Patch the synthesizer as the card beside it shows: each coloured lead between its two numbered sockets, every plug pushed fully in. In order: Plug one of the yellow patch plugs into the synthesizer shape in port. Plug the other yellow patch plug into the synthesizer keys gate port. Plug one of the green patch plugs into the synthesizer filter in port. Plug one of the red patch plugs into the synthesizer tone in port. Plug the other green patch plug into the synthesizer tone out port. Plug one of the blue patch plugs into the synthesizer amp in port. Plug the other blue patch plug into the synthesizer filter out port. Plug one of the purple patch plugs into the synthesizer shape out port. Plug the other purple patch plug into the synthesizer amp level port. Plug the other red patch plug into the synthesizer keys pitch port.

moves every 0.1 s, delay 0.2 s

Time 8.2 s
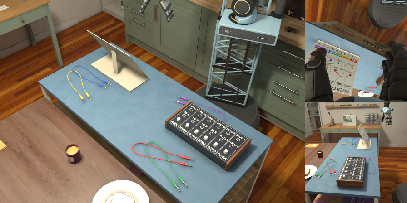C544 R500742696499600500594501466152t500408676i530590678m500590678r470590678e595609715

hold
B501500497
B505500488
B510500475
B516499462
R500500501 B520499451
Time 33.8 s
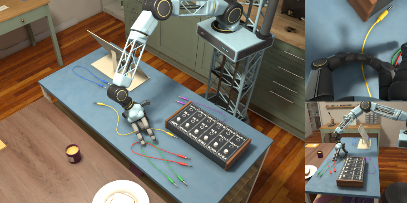C544 R488823542552586500512493401000t500489656i530611667m500505659r470622660e503691616

R485502509i500493504
R490502506i500493504r500491507
R493502504i500493504r500491507
Ri500494503r500491507
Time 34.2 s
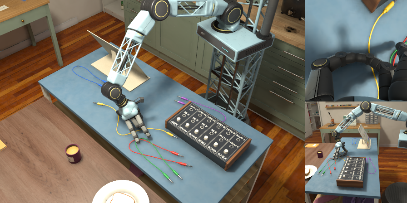C544 R483823544552586500512492401000t500489656i530603671m500505659r470620661e501693618

R499503502i500494503
Ri500495503
Ri500497502r500491507
Rt500520485i500500501m500468473r500492506
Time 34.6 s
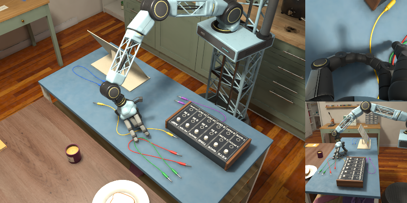C544 R482823545551586499512492401000t500489656i530596676m500505659r470620661e500693618

R501502501t500509493i500511494m500483486r500496503
R501501501t500492500i500517491m500507498r500503498
Rt500483503i500516490m500520501r500505496
R500500501t500484504i500516489r500505496
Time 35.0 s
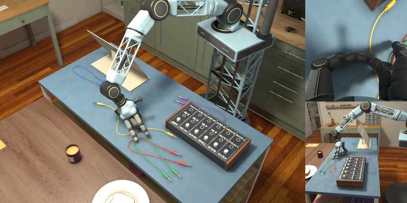C544 R482823545551586499512492401000t500488656i530605671m500506658r470619662e500693618

R500499500t500489502i500513490r500505495
R500495500t500495500i500510492r500506494
R501490500t500498499
R500483500r500503497
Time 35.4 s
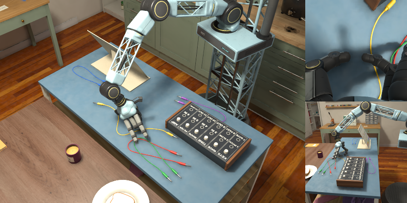C544 R482822545552586501511494401028t500473658i530622659m500525660r470623658e501693618

R500478500i500501499
R500479500r500501499
hold
R500496500r500502498
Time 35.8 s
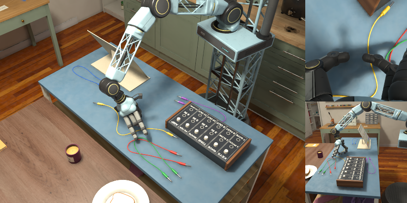C544 R482814545552586501511495401030t500472658i530624657m500525660r470624658e502687619

hold
hold
R500493500t500503500m500498500r500501499
R498485501500501501500t500503499i500499501m500496499
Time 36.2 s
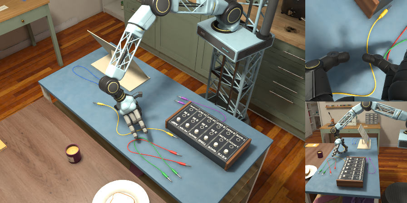C544 R482813545552586501511495401030t500472658i530625657m500525660r470623658e502687619

R492479505499503505500t500509496i500496503m500486494r500499501
R486479510499505510500t500502500i500500499m500499500r500502498
R480483514499507514500t500505498i500498501m500493497r500501499
R477488516500509516500t500498502i500503498m500506503r500503497
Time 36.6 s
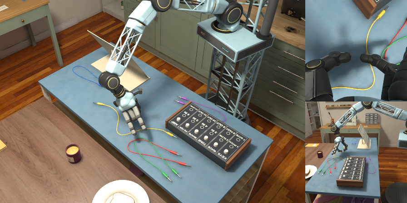C544 R477806547543590498506494400017t500478656i530622659m500518658r470622659e504678622

R476492517500510516500
R475494517500509517500r500504496
R476495516501509517500r500504496
R476495516502509517500
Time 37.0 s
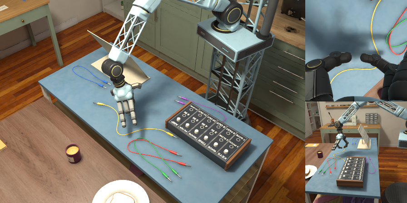C544 R468803553524597493495494400022t500476658i530625657m500522659r470622660e510664626

R476496516502509517500r500505496
R475497516502509517500
R476498516503509517500r500502498
R476498516504509517500
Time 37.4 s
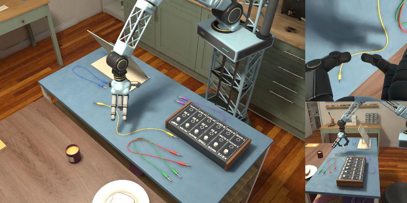C544 R457801560500600493484493402023t500476658i530624657m500522660r470625657e518655624

R475498516505509517500
R475499516505510517500
R476501515506510517500
R475501515506509517500
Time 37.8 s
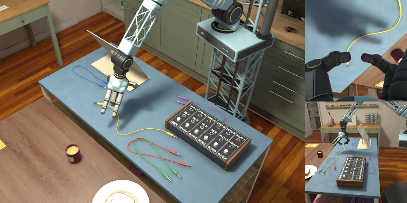C544 R446800566477597499472493404023t500476658i530624657m500522660r470625657e528652615

R475502515507509517500
R475503515507510517500
R475506514508510517500
R477510513508509516500
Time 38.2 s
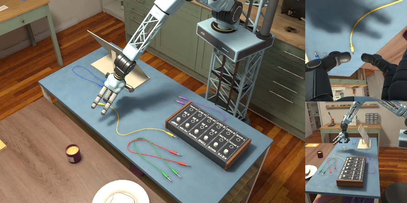C544 R435801573457590511460492409023t500476658i530624657m500522660r470625657e540657599

R482517510507507513500
R488522505505504509500
R494521503504502505500
R498516502
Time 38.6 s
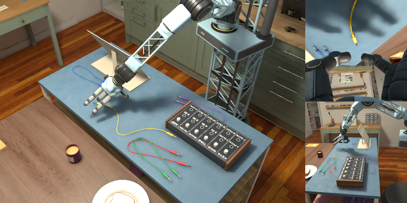C544 R427807577444580523452491413023t500476658i530624657m500522660r470625657e548673582

R499508501
R500503500
hold
hold
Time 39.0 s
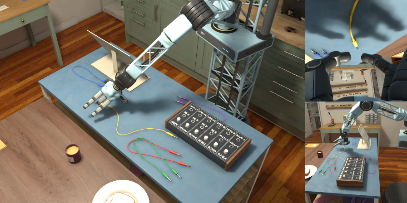C544 R427811577443578525452492413023t500476658i530624657m500522660r470625657e549678579

R497506502t500502500m500499501
R493513504t500505500m500496501
R491519505t500505500m500495500
R492519504500499500500t500504500m500495500
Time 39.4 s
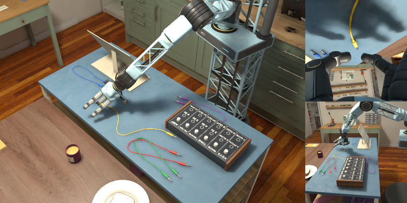C544 R425813578443578525452492413021t500477658i530624657m500521660r470625657e547680579

R495518503t500503500m500495500
R498514501t500503500m500495500
R500510501t500503500m500495500
R500506500t500499500m500495500
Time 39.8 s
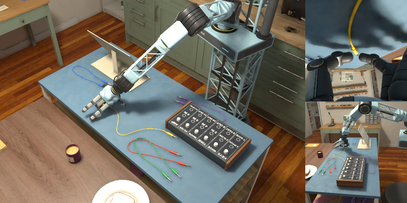C544 R423821579443578524453493412010t500481658i530624657m500515660r470625657e544686578

R500503500m500495500
R500502500t500500499m500499499
Rt500508496i500498501m500490494r500497503
Rt500514492i500495504m500482487r500493506
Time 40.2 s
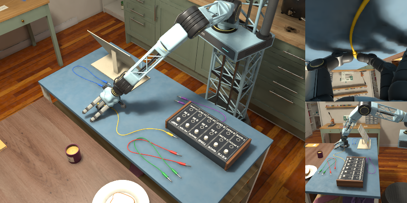C544 R423823579443578524453492412006t500481658i530624657m500511660r470624657e544688577

R500501501500500500500t500518489i500491507m500475482r500493506
Ri500490508r500492506
Rt500519488i500490507m500474481r500492506
Ri500491507r500492506
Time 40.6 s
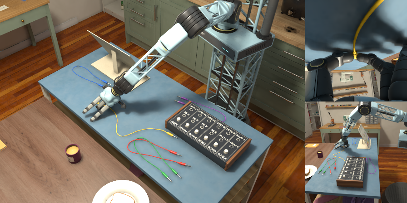C544 R423822579442578523453490412005t500482659i530618663m500511660r470617663e544687577

Rr500492505
Ri500493505r500492505
Rr500493504
Ri500492506m500474482r500493504
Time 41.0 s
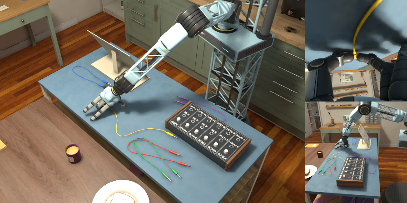C544 R423822579442578522453489412005t500483659i530616665m500511660r470607670e544687577

R500501502
R499496502r500495502
R497489503
R491479504502502498500r500497501
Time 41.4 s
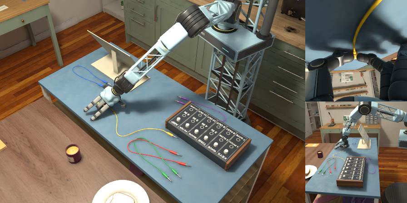C544 R423821579442578522453490412005t500483659i530612668m500511660r470599675e544686578

R483472506500503496500t500517488m500475483r500496502
R472472511498504495500t500515490i500498501m500479487r500496502
R464479516497504494500t500513492m500482489
R459485517496505494500t500511493m500484491r500498501
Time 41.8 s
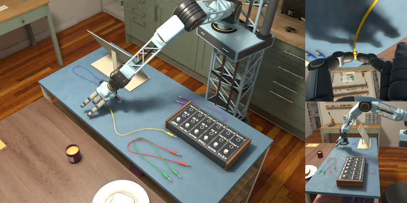C544 R417812582446581524449492414005t500483659i530607671m500511660r470595676e537679586

R457488518496505494500t500509494i500497501m500487492
R457490518496505494500i500497502
R457492519495504495500t500510494i500496502m500485491r500501499
R457493519495504495500t500509494i500496502m500486492
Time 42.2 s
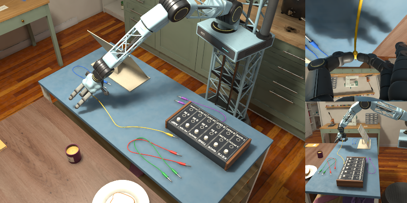C544 R397806589456587524442493419005t500483659i530604672m500511661r470593677e519679601

R458492518495504495500t500511493i500498501m500484490
R463493515496504496500t500509495i500497501m500486492
R471495513496503497500t500510494m500485491
R481496508497502498500t500509495i500497501m500486492
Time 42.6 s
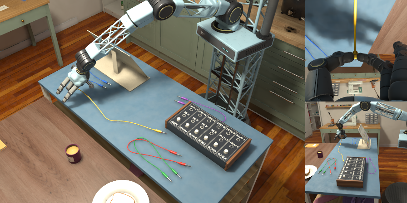C544 R383803596463590521437493422005t500483659i530600674m500511661r470594676e505687615

R488497505i500497501
R494499502i500496501
hold
hold
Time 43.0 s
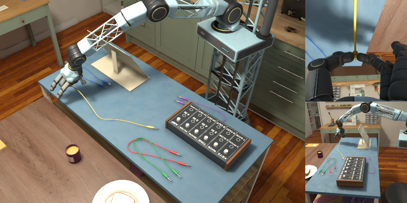C544 R377802598465592520436492424005t500483659i530595676m500511661r470594676e500692620

hold
R500492500500501500500
R500482500499502500500
R499467499498504498500
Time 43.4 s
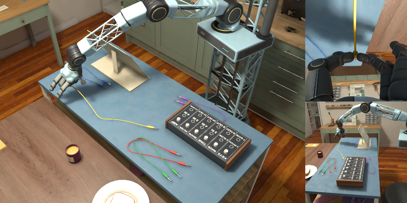C544 R377802598465592520435492424005t500483659i530594676m500511661r470594676e500691620

R502458499497506496500
R513456494496509495500t500510494m500485491
R527460489495512494500t500512493i500501500m500482489
R540470482494513494500t500513492m500480487
